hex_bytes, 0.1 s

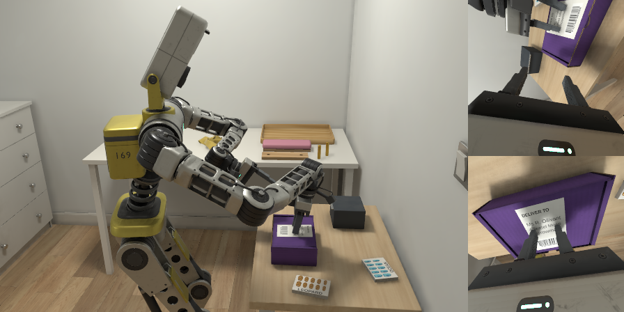R 182 704 1194, -20 98 3, -12 0 -99, 35. L 91 625 1314, 81 57 -10, -57 82 7, 70. Base. Camera 1543, -1 35 94, 100 3 0

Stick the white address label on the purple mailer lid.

800800800800800800AE48008008008008008005CE800800800
